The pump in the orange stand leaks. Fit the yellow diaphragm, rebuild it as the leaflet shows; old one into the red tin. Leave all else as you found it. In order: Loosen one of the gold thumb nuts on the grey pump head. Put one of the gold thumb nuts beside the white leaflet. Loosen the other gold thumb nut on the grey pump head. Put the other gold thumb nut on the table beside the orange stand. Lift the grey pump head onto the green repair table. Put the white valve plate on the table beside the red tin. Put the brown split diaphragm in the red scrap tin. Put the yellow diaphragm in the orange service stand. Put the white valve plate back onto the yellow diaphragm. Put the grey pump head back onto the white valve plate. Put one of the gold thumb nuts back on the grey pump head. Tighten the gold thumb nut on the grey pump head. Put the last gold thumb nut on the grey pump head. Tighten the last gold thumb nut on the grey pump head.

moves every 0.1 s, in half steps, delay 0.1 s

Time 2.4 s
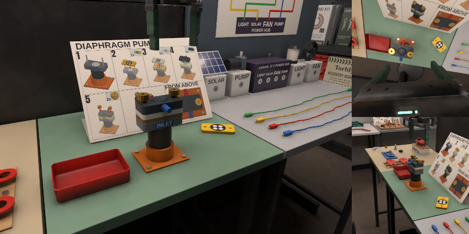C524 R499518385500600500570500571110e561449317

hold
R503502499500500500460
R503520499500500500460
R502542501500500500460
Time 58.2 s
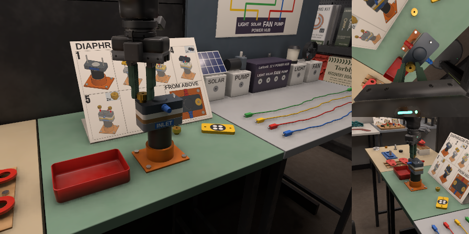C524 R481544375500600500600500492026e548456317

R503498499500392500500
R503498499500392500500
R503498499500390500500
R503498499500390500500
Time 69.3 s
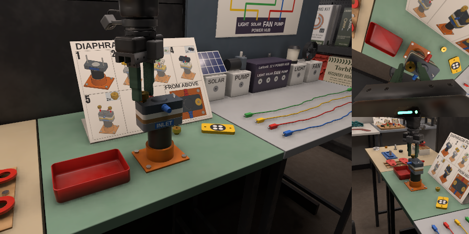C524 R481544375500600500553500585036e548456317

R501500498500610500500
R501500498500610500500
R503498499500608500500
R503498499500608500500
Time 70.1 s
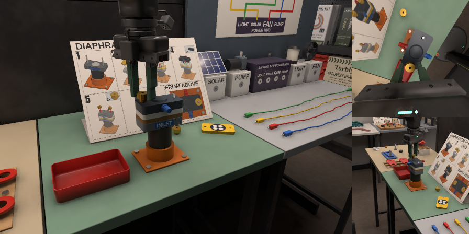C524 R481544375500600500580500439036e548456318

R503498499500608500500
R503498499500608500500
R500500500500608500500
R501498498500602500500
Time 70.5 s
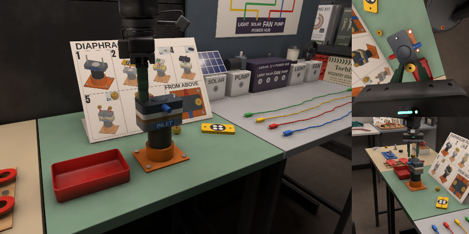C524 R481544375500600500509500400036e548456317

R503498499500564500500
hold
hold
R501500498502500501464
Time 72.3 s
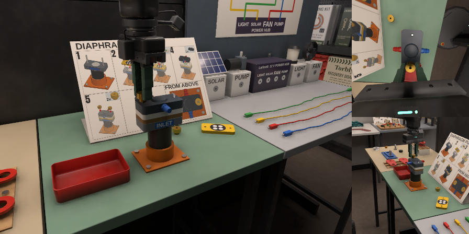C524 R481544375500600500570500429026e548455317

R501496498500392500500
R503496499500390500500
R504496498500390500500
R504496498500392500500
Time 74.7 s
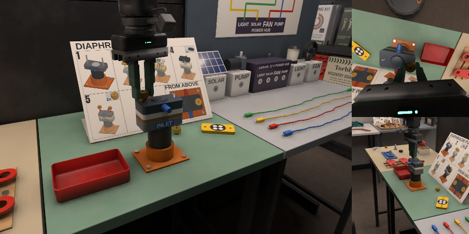C524 R481543375500600500431501427026e548455317

R503498499499500502500
hold
R502498501500500500500
hold
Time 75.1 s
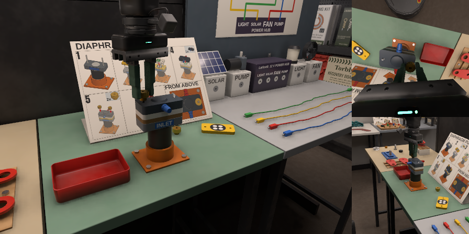C524 R481543375500600500431500427026e548455317

R501498498
R501490498
R503482499
R503482499
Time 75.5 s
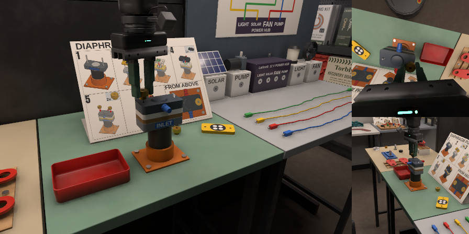C524 R481542375500600500431500427026e548455317

R503486499
hold
R501496498
hold
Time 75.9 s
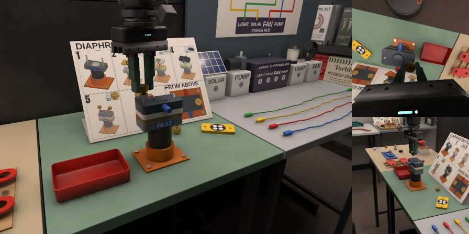C524 R481540375500600500431500427026e549455317

R503498499
R503498499
hold
R509498497500510500500
R523498492500528500500
R539498486500552500500
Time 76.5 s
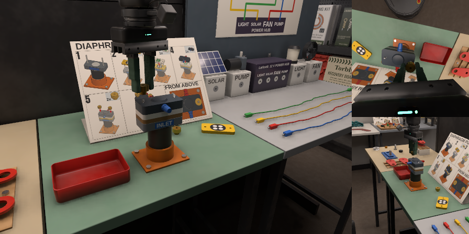C524 R482540375500600500429500429026e549455317

R554498482500572500500
R564498478500584500500
R569498475500590500500
R567500473500594500500
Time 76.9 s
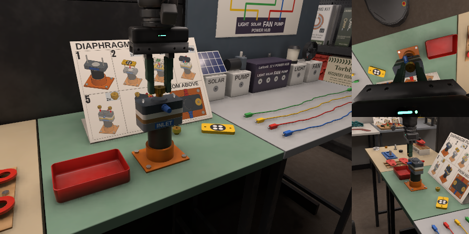C524 R493540371500600500404500473026e558449313

R565502477500594500500
R558510479498594499500
R549520483498594499500
R539530486501594498500
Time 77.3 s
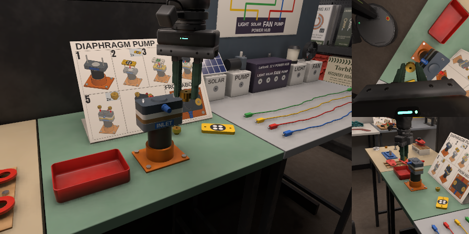C524 R506541366499600500410499543026e568444308

R528542491501594498500
R519552494500594500500
R509562497500594500500
R504566498500592500500
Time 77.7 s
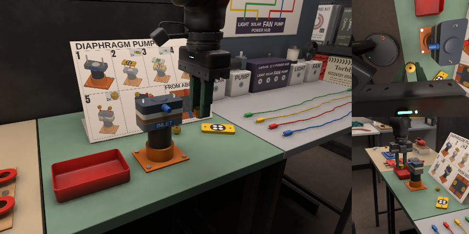C524 R513550364500600500461500592026e569444307

R503568499500590500500
R503562499500584500500
R503554499500570500500
R501544498502550501500
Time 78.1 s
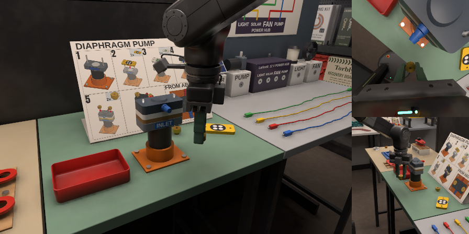C524 R513565364501600500527500596026e562447312

R501534498502528501500
R503522499499512502500
R503512499
R502506501
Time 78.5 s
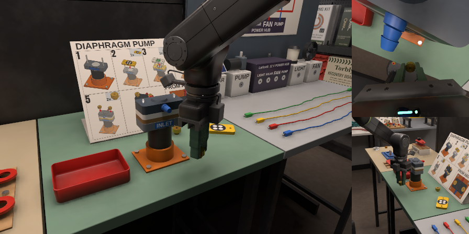C524 R513573364500600500551500586026e558450315

hold
hold
hold
R501518498
R501538498
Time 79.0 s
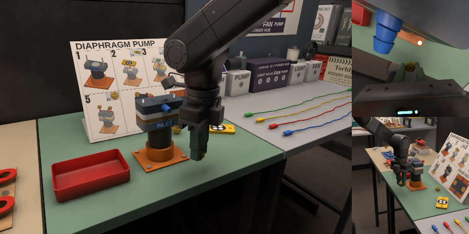C524 R513574364500600500551500586026e557450315

R501540498
R503530499502500501500
R503520499
R501512498
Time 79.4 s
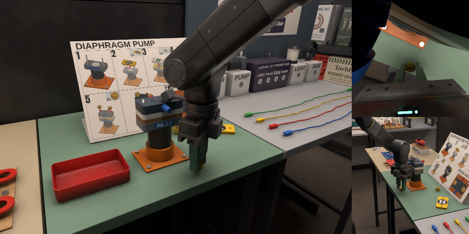C524 R513582364500600500551500586026e553453318

R501506498
hold
hold
R502500501500500500516
hold
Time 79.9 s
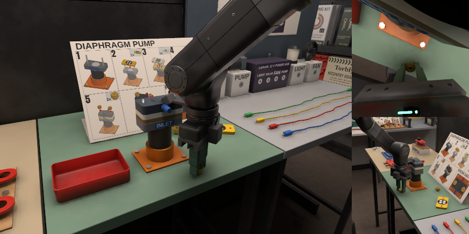C524 R513584364500600500551500586026e552454319

hold
hold
hold
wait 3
R501476498
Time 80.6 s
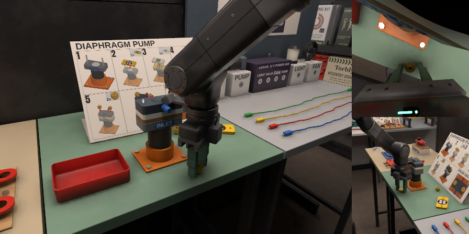C524 R513584364500600500551500586042e552454319

R500448500500502500540
R496422502500510500540
R491408506500518500540
R489398509500522500540
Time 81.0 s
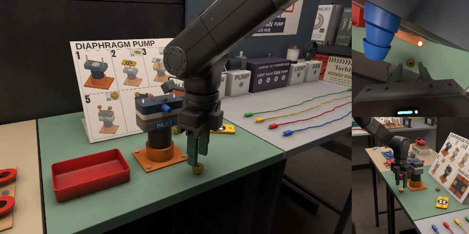C524 R512574364500600500554500584046e557450315

R488394511500524500540
R484394513500526500524
R477398516498526499500
R462412527498528499500
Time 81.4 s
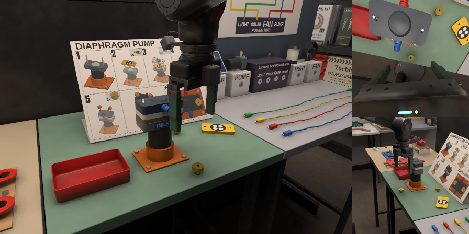C524 R509551367500600501568500573110e566445309

R448434540500528500500
R434474549500526500500
R430510551500524500500
R449536538500516500500
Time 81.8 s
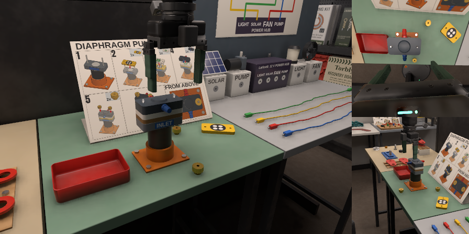C524 R498537375500600500582500558110e561448313

R474544521502508501500
R490540508
R499534502
R503530499500500500500
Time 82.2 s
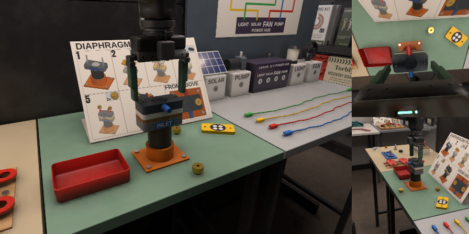C524 R490545380500600500586500551110e552454319

R503526499
R501514498
hold
hold
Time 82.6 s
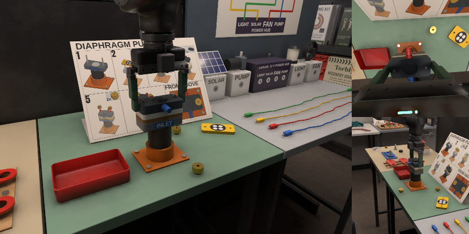C524 R490551380500600500586499551110e550455320

R503500499499500502460
R503500499499500502460
R501498498500500500460
R501498498
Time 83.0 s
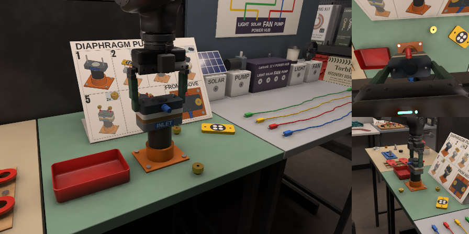C524 R490551380500600500586500551110e550455320

R501498498500500500460
R503500499500500500490
R503500499500500500490
R503498499500500500490
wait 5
R501484498
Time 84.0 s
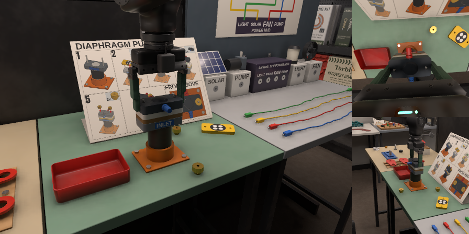C524 R490551380500600500586500551103e550455320

R501470498
R501462498
R503462499
R503466499
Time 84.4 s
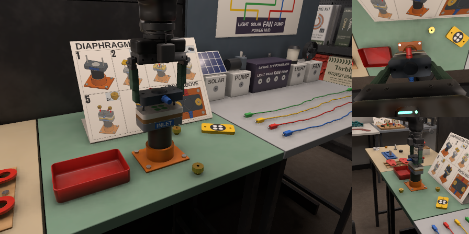C524 R490544380500600500586500551103e552454319

R500474500
hold
R501496498
R503498499
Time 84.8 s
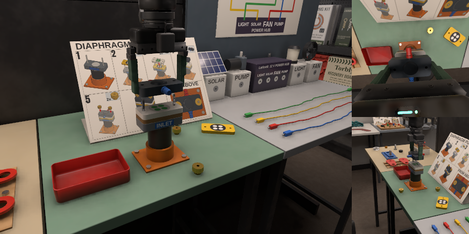C524 R490541380500600500586500551103e553453318

hold
R506496499
R519488501
R535478505
R562480509
R585488510
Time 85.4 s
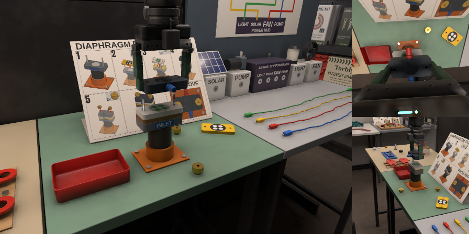C524 R494538381500600500586500551103e556452318

R599498512
R600508513
R595528514
R585548510
